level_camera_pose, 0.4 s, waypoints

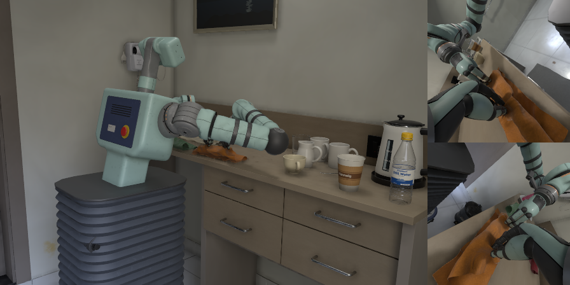R 70 365 1713, 16 97 18, -74 0 67, 0, tips 13 41 104, 18 51 105, 3 48 107. L -23 368 1793, 16 97 18, -75 0 66, 0, tips 14 -41 104, 18 -52 105, 3 -46 107. Base. Camera 1259, 0 20 98, 100 -2 0
R518591678516597518426500567000t500500500i500500500m500500500 L494592698516597518425500566000t500500500i500500500m500500500 B500500500

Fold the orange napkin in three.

R519595680511599512426500567000t501514494i499491497m501491496 L496596700511599512425500566000t501488495i499508498m500509496
